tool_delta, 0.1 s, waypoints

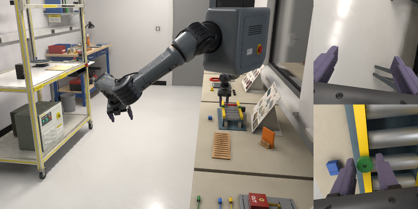R 497 714 2161, 0 100 0, 100 0 -8, 37. L -192 587 1560, 18 85 50, 98 -16 -8, 94. Base. Camera 1657, 0 31 95, 100 0 0

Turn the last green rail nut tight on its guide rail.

R501499499500500501463 L500500500 B500500500
